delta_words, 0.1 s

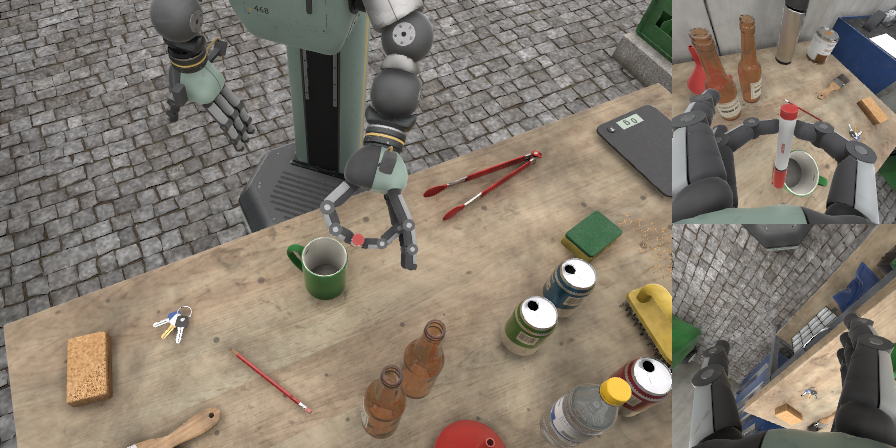R -238 725 702, 0 100 0, 94 0 -35, 126, tips 0 -75 145, 23 74 147, 0 74 147, -23 74 147. L 32 664 401, -24 50 -83, -97 -15 20, 12, tips 0 18 127, 23 -77 145, 0 -11 130, -23 -77 145. Camera 880, 0 83 55, 100 0 0

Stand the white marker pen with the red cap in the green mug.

R right 0 L left 26 up 4 away 6 tipnear 5 cw 8 tipright 1 close 12t500494497i500499500m500509495r500499500
